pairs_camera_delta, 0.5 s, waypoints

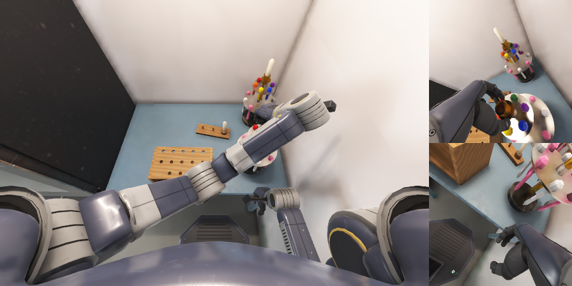R 190 275 676, -1 83 56, 0 -56 83, 41, tips 15 19 124, 24 75 126, 7 74 125, -10 40 66, -22 39 60. L 193 -60 582, 1 52 86, 24 83 -50, 40, tips 15 -19 125, 24 -75 126, 6 -75 126, -10 -40 66, -22 -39 59. Base. Head 0 59. Camera 784, 0 -52 -86

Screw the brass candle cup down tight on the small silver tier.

R: position x=+0 y=+0 z=+0 grip=+1 thumb thumb_x=+0 thumb_y=-1 thumb_z=+0 middle middle_x=+0 middle_y=+0 middle_z=+0 ring ring_x=+0 ring_y=+0 ring_z=-1 little little_x=+1 little_y=+0 little_z=-1 | L: position x=+0 y=+0 z=+0 rotation rx=-0.1 ry=+0.0 rz=+0.3 grip=-28 thumb thumb_x=+0 thumb_y=-10 thumb_z=+0 index index_x=+0 index_y=+10 index_z=+0 middle middle_x=+0 middle_y=+10 middle_z=+0 ring ring_x=+0 ring_y=+0 ring_z=+0 little little_x=+0 little_y=+0 little_z=+0 | base forward=+0 left=+0 turn_left=+0.0
